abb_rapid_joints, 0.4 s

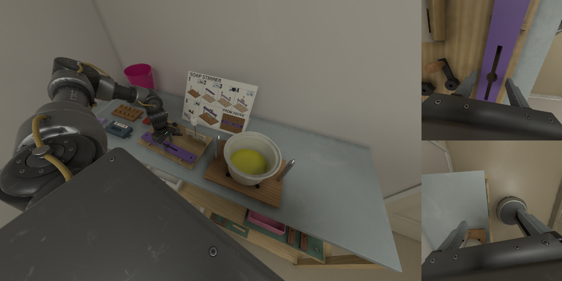R joints 143 50 -134 121 -74 27 -141, 431 -380 387, 0 0 -100, -92 -39 0, 110. L joints 83 71 -121 96 -52 -6 30, 385 550 48, 0 1 -100, -99 -13 0, 62. Torso joints 879. Base. Head 37 51. Camera 112 46 719, 51 38 -78, 60 -80 0
T_ROB_R: MoveAbsJ [142.7,49.8,-134.0,120.9,-73.6,26.7,-140.6], vmax, fine, tool0;
T_ROB_R: g_MoveTo 110.0;
T_ROB_L: MoveAbsJ [82.6,71.4,-121.4,95.6,-51.9,-6.4,30.3], vmax, fine, tool0;
T_ROB_L: g_MoveTo 62.5;
Set_torso [878.7];
Set_base [0.0,0.0,0.0];
Set_head [36.7,50.8];

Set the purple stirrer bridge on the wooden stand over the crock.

T_ROB_L: MoveAbsJ [80.4,70.5,-121.5,94.1,-49.5,-6.5,29.9], vmax, fine, tool0;
